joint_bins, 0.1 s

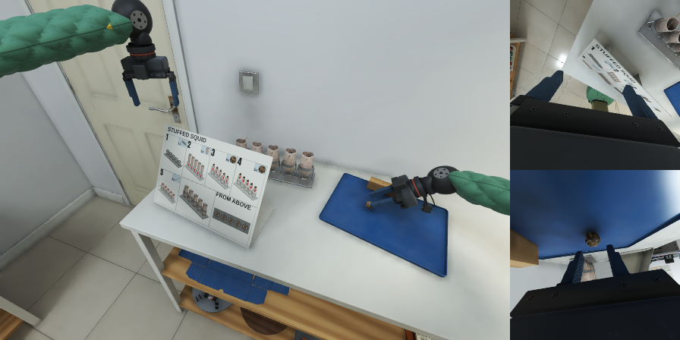R joints 67 77 -88 102 131 -44 -75, 706 -430 49, 22 73 -65, -96 30 0, 42. L joints 105 50 -93 97 -80 97 -133, 806 298 375, 0 0 -100, 0 -100 0, 110. Torso joints 731. Base. Camera 149 -2 642, 77 0 -63, 0 -100 0

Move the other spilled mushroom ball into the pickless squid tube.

126 127 128 127 129 130 126 91 128 128 128 128 128 128 128 255 128 128 128 128
